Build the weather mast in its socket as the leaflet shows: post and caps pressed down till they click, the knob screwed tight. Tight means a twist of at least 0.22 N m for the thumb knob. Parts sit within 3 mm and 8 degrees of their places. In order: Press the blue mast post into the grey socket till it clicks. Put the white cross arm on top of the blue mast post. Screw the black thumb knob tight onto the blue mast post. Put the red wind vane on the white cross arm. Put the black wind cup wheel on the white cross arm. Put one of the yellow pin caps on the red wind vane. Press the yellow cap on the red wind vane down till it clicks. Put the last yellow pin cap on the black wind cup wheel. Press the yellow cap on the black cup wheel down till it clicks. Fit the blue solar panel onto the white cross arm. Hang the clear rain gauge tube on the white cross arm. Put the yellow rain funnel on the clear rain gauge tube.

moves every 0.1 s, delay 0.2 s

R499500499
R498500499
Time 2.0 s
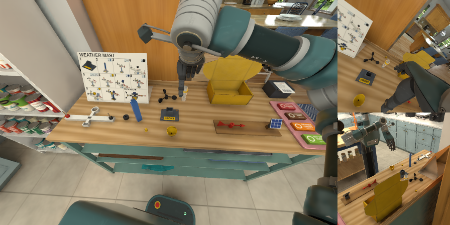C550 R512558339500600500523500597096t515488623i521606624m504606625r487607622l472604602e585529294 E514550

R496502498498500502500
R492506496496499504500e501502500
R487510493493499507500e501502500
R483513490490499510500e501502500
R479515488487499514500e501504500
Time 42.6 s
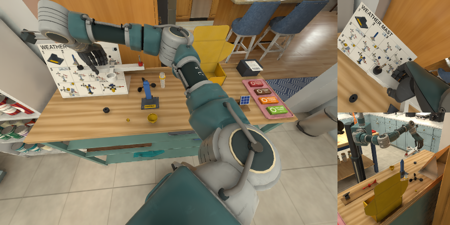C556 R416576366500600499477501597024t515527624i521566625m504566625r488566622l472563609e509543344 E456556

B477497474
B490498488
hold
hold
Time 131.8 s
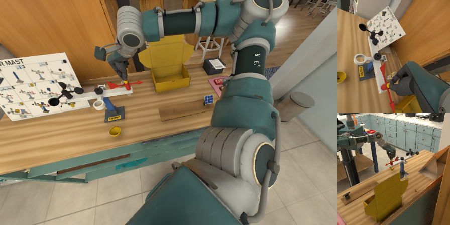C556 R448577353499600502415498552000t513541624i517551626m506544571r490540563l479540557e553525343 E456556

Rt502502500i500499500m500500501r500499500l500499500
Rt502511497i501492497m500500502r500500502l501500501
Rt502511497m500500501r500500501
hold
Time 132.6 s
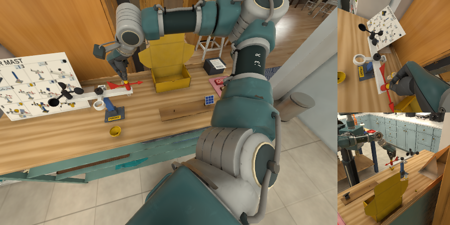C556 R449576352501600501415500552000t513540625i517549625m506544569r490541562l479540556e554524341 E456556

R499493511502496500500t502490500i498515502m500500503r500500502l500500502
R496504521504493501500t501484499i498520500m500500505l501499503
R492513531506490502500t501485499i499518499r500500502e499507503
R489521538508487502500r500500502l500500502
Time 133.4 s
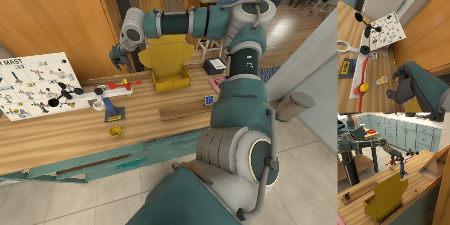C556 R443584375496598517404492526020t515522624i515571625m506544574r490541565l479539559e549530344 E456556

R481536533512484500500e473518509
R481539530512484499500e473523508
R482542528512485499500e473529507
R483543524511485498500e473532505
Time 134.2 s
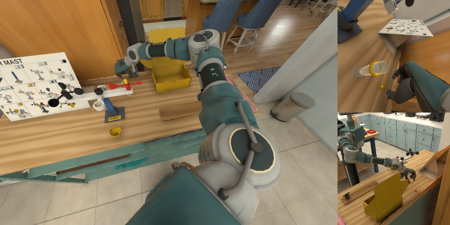C556 R428619401487589544402495481021t515522624i515572625m506544574r490541566l479539559e527551349 E456556

R497518506504496499500
R498508503502498500500
hold
R500499498
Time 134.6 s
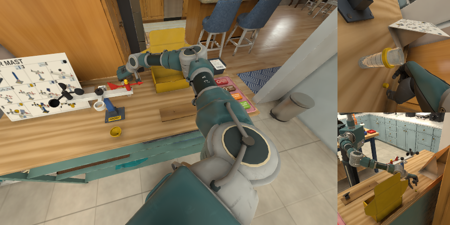C556 R426628405486586548403499474021t515522624i515572625m506544574r490541566l479539559e522559348 E456556

hold
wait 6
R500498497
hold
hold
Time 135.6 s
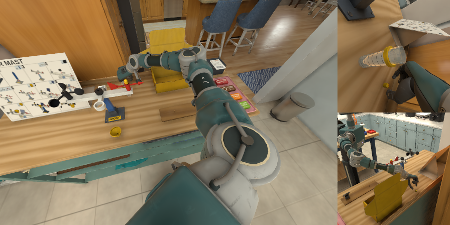C556 R426628405485586548404499474021t515522624i515572625m506544574r490541566l479539559e522559348 E456556

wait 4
R498507502
R495515507501500499500t500503500i500498500
R495518508t500505500i500496500
R496513506
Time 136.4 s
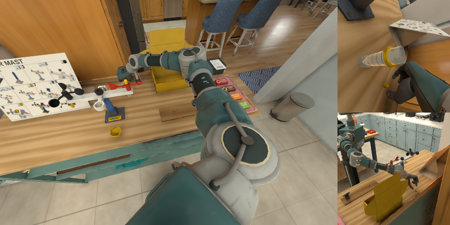C556 R425630406486586549403499474020t515522624i515572625m506544574r490541566l479539559e519562348 E456556

R499507503t500504500i500496500
Rt500503500i500496500
Rt500503500i500496500
Rt500503500i500496500
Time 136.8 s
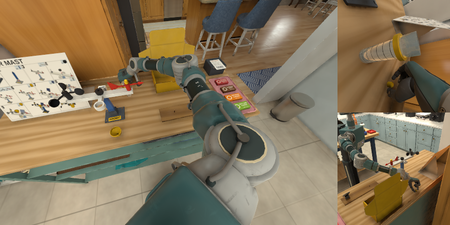C556 R424635409487586549403500474013t515528624i516567625m506544574r490541566l479539559e516566347 E456556

Rt500504500i500496500
Ri500495500
Rt499504500i500495500
Rt499504500i500495500
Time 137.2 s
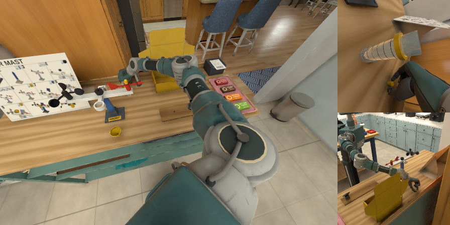C556 R424635409487586549403500474006t516531624i516562625m506544574r490541566l479539559e516566347 E456556

Rt500503499i500497499
Rt501507497i501493497m500500498r500500498l500500498
Rt502511496i502489496m500500497r500500497l501500497
Rm500500497
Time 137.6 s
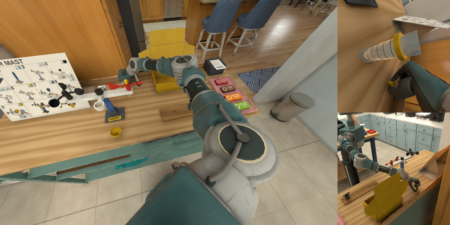C556 R424635409486586549403500474004t515532624i515560626m506544574r490541566l479539559e516566347 E456556

R501497498m500500497r500500497l501501497
R500488498m500500497r500500497
R500476497500501500500m500500497l500500498
R497465492500503500500m500500497r500500497l500500498e505474505
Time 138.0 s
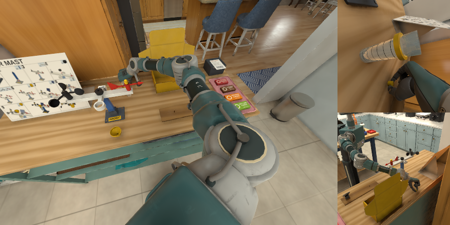C556 R424635409487586549403500474003t515533624i516559625m507544570r490541562l479540556e517565347 E456556

R494457486499504500500e506466504
R490453480499506500500m500500497r500501497l500501498
R487453475499507499500
R484457470500507499500m500500497l500501498
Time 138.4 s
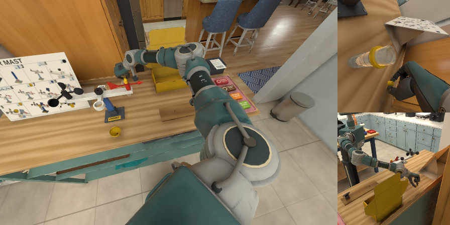C556 R422618405488586549402499478003t515533624i516559625m507544567r490541559l479540553e520550349 E456556

R482460467500507500500m500500497r499501499e493462495
R480463464499508500500e488464493
R479466461499508500500e485467491
R478470458499508500500
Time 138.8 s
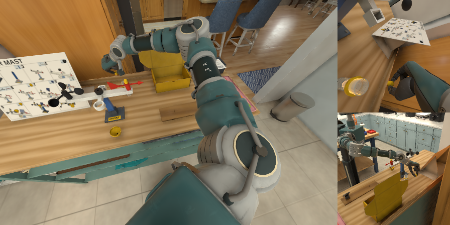C556 R415600393493586550401499487003t515533624i516559625m507544563r490542557l478541551e517533347 E456556

R478473457500509500500m500501500r500501499l500501500
R477476455500509500500
R477479454500509500500
R476480454500509500500e472480484
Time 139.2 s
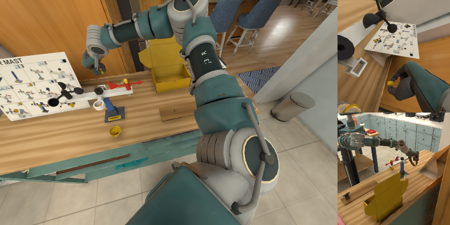C556 R406587376499587550400499499004t515533624i516559625m507545563r490543556l478542551e509521342 E456556

R476481454500509500500
R476482454501509500500
R478483456501510500500
R480484461501509500500e470488478
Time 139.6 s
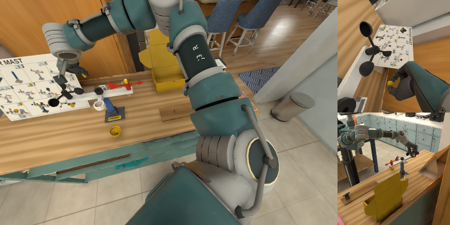C556 R396580356505587549401499512004t515533624i516559625m507545563r490543556l478542551e497513335 E456556

R483486467501508500500e474495482
R487490475501507500500e479504489
R491496482501505500500e484506493
R495504489501503500500
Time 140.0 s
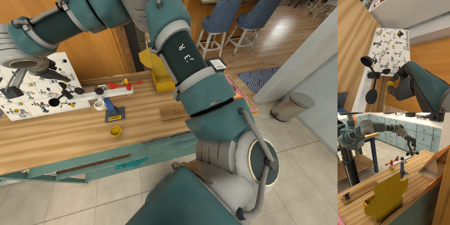C556 R389573341511586549403498525004t515533624i516559625m507545563r490543556l478542551e486511328 E456556

R498508494
R500507497500501500500
hold
hold
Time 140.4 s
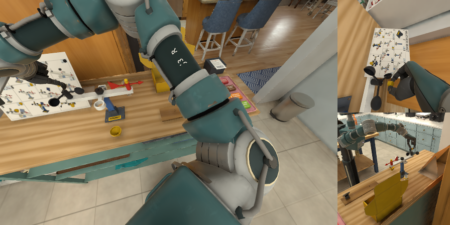C556 R387575337513586549404498529004t515533624i516559625m507545563r490543556l478542551e483512326 E456556

hold
hold
hold
R500500499
hold
R500500499
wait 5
R500500497
R500502496500500501500t502510497
R500503494
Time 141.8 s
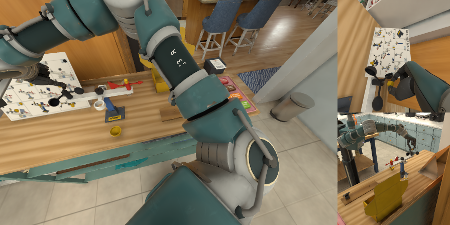C556 R387576337514586549404498529004t515533624i516559625m507545563r490543556l478542551e483512326 E456556

R500503494501500501500
R500504495501500501500
R500504497
R500504499
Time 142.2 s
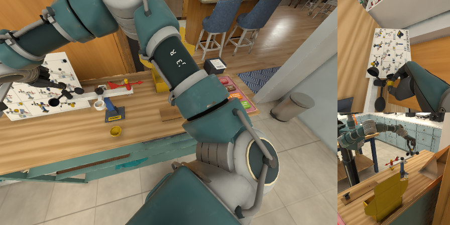C556 R387577336512586549404497529004t516533624i516559625m507545563r490543556l478542551e483513326 E456556

R500504499
R500505498
R500505498
R500505498
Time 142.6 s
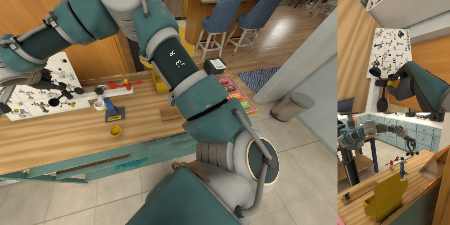C556 R387579336512586549404496529004t516533624i516559625m507545563r490543556l478542551e483514327 E456556

R500504499
hold
R500499498
hold
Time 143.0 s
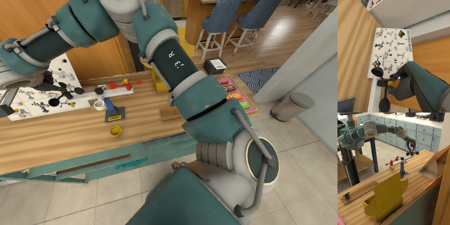C556 R386581336512586549404496529004t516533624i516559625m507545563r490543556l478542551e482514327 E456556

R500500499
hold
hold
hold
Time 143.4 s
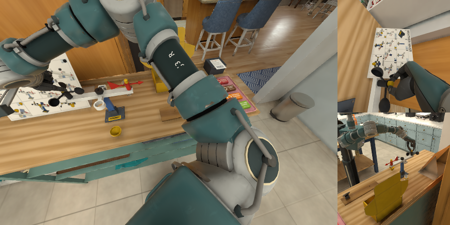C556 R386580336512586549404496529004t516533624i516559625m507545563r490543556l478542551e482514327 E456556

Rt501508498i501492497
R501499499t500503499i500497499
Rt500499500i500501500
Rt500499500i500501500
R500499498t500498500i500502500
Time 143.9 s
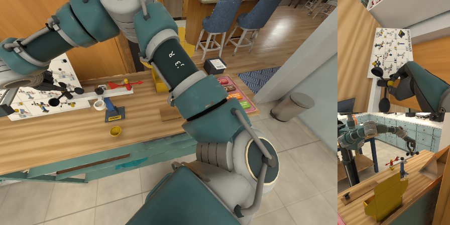C556 R387580336512586549404497529005t516532624i516560625m507545563r490543556l478542551e483514327 E456556

R500497498t500498500i500502500
R500495498t500498500i500502500
R500493498i500503500m500499503r500499502l500499502
R500493498t500501500i500498500m499498511r500497510l501497509
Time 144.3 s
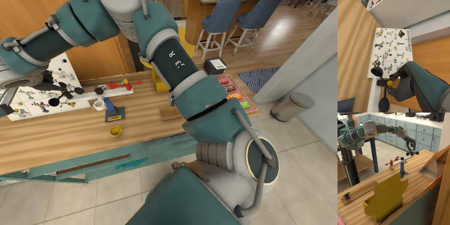C556 R387579336512586549404496529009t516530624i516563625m507545563r490543556l478542551e483514327 E456556

R500494499t499504500i500496500
R499495499r500499507
R499496499i500495500
R500498498t500503500i500495500
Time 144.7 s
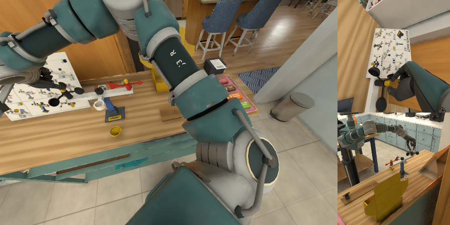C556 R387577336512586549404496529004t515533624i516560625m506543573r490540566l479539560e483513327 E456556

Ri500495500
Rt500503501i501495500
R500502498t500503501i501495500
R500504498t500504500
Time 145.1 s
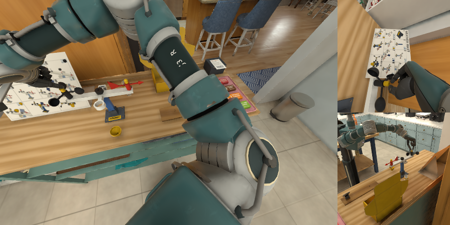C556 R387577336512586549404496529000t515536624i516555626m506543574r490540566l479539560e483513327 E456556

R500506498t500506500
R500507499t500503499i500496499
R500508499t501510497i501489496m500500499r500500498l500500498
R500510499t502516494i503483493m500500497r500500497l501500497
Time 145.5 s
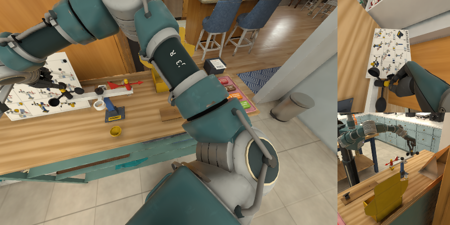C556 R386578336511586550404496529000t514539625i516553626m506543574r490540566l479539560e483514327 E456556

R501512499t503518493i504481492r500500497
R501513498m501500497r500500497l501501497
R501515499m501500497r500500497
R501518499m500500497r500500497l500500498
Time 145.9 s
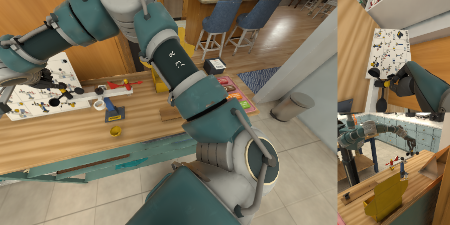C556 R385578336511586550405495529000t513541624i517551625m506543571r490540563l479539557e482515328 E456556

R502520499m500500497r500500497l500500498
R502522499m500500497l500500498
R502524499m500500497r500501497l500501498
R502527499m500500497l500501498
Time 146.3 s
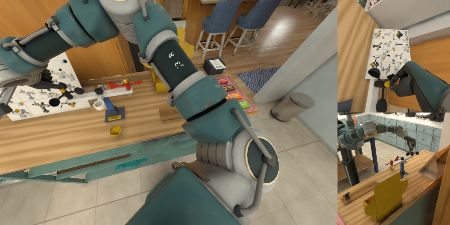C556 R385579337510586551405494529000t512542624i517550625m507543567r490540559l479540554e481515328 E456556

R498501500500500500500l500501498
Rm500501498r500501499
Rl500501499
Rt505515495m500501499r500501499
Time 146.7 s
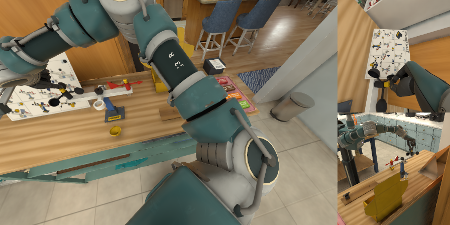C556 R385578336510585551405493529000t512542624i517550625m506544564r490541557l478541552e482515327 E456556

Rt505513496i503485494r499502499
Rt504511497i502487495m500500501r499501500
R501503498t504505498i501492497m500500502r500500502l501499501
R501506498t504507498i502491497m500499503r500499503l501499503
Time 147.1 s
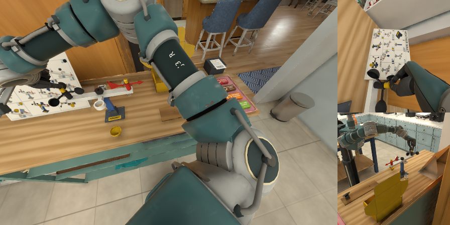C556 R385578336510585551405493529000t511542624i517550625m506545563r490543556l478542551e482515327 E456556

R501508498t504508498m500499504r500499503
R501510498l500499502
R501512498m500500502r500500502
R501514498l500500501
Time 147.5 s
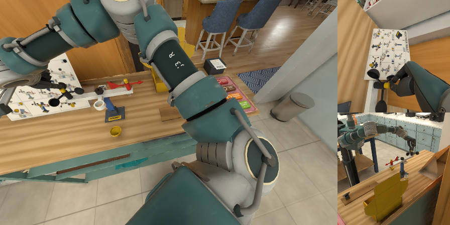C556 R385579337509585551405493529000t511542624i518550625m506544567r490541560l478540554e482515328 E456556

R501516499m500500501r500500501
R501518499l501500501
R502520499
R502522499
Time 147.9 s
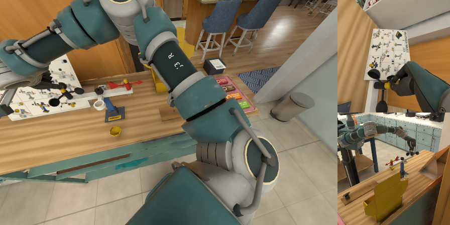C556 R384579337509585552405492529000t509543623i517551625m506544568r490541561l478540555e481516328 E456556

R502524500
R502526500
R502528500e496508501
R502529500498500497500
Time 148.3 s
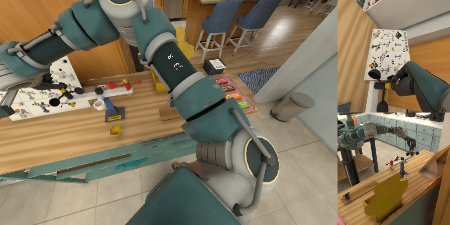C556 R384580337508585552405491529000t507545622i517551626m506544569r490541561l479540555e480517329 E456556

R503521496t511498502i501491496
R505521495t511497503i501494498m500499500
R505522496
Rt511497503i501493498
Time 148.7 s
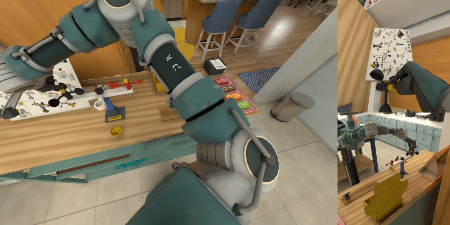C556 R384583337509585552405492529000t505553619i518546624m506545568r490541561l479540555e480518328 E456556

Rt511498502i501492497m500499499r500500499l500500499
Rt511500502i501490496
Rt511501501i501489495r500500498l500501498
hold
R505518496t511503500i500487494m500499498r500501498
R505512496t511504500i500486493r500501498l500500499
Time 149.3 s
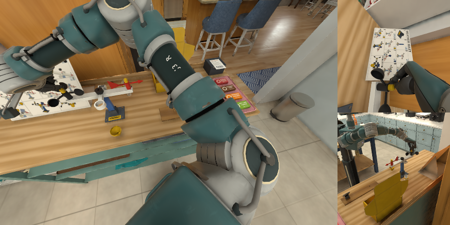C556 R383583337509585551405492529000t505553619i520547624m506546568r490541559l478541553e480518328 E456556

R503505496t511505499i501485492m500500498
R498497495i501484492r500501498l500501498
R494488494
R493477494t509506498m500499498e496491493
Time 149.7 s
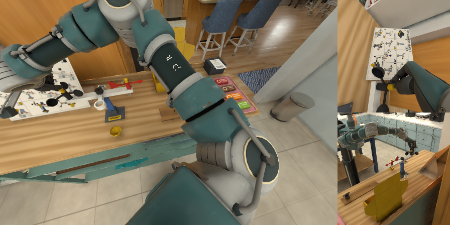C556 R384582337511586551405494530000t508553620i518544623m506547567r490542557l478541552e481517327 E456556

R498470495e501487494
R505472497i501493497m500499498e507487498
R509478500m500499498r500500499
R509483500t507490504i498510504m500498500r500499502l501499502
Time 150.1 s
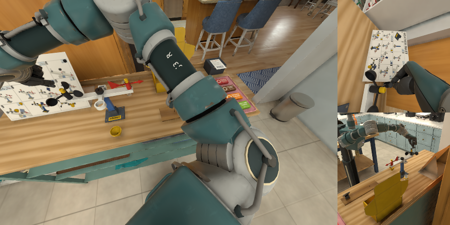C556 R383572336510585551405494529000t509552620i519540622m506546565r490543556l478542551e481513325 E456556

R506490499m500498504r500498505l501498504
R502496498t507491504m500498506r500498507l501498506
Rt507493504m500499506r500499506l500499505
R500500498m500500505l500499504
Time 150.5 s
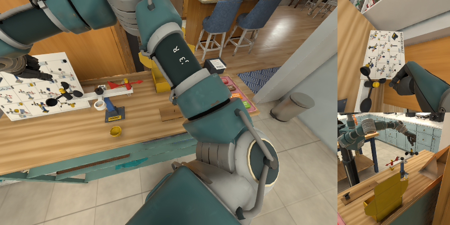C556 R385567336510586551405494529000t507549621i518544623m506544568r490541561l479540555e484510326 E456556

Rt507494503i500507502r500500502
Rt506494502m500500502r500500502
Rm500500502
R502500500i500507502
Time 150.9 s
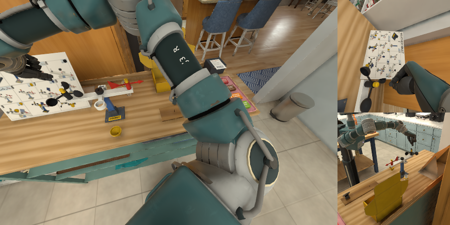C556 R386567336510585551405494530000t508548622i519544623m506544573r490541565l478539559e484510326 E456556

R505501505499501500500
R509502510497502500500
R514503515496504500500
R519504519496505500500t504494502i500508503
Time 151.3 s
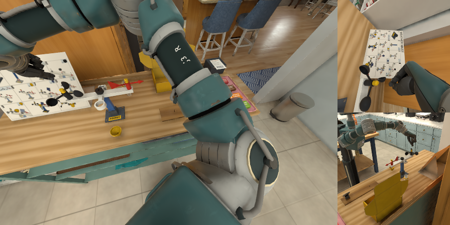C556 R388568339511586549405495531000t508548622i519544623m506544574r490541566l478539559e486511328 E456556

R523505523495506499500i501508503l500500501
R528506527494507499500e524513519
R533507531493508499500t504495502i501505502
R538510533492508499500t503497501i501503501l501500500
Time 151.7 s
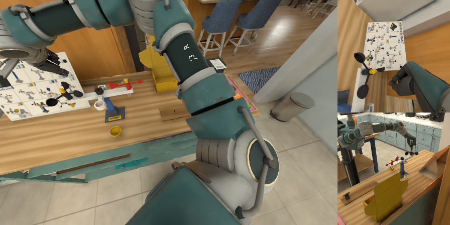C556 R397570349516590541408498540000t509546622i520547624m506544574r490541566l478539560e495514334 E456556

R543511534491509499500t503500500i501500500m500500498r500500499l501500499
R548513534491510500500t503502500i501499500m500500497r500500497l501500497e540520519
R554515534491511500500m500500497e544523518
R559517533490511499500i500499500m500500497r500500497l500500498e547524515
